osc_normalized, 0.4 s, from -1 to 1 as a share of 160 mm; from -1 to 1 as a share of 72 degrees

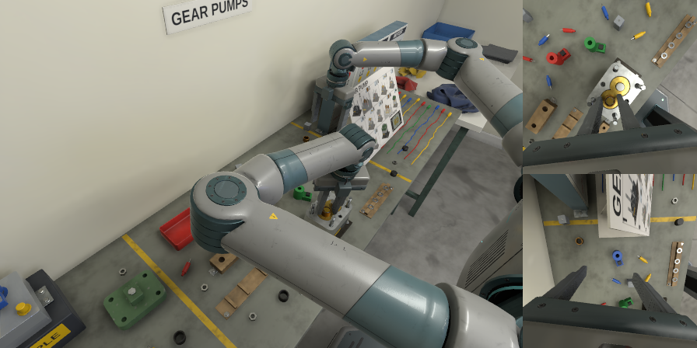R 663 -323 171, 0 0 -100, -98 18 0, 108. L 463 -22 134, 9 -9 -99, -71 -70 0, 34. Base. Camera 271 525 777, 45 -57 -69, -76 -65 4

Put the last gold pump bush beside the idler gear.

[0.211, -0.156, -0.150, -0.129, 0.023, 0.001, 0.31, 0.037, 0.094, 0.311, 0.006, 0.002, -0.042, 0.47, 0.000, 0.000, 0.000]
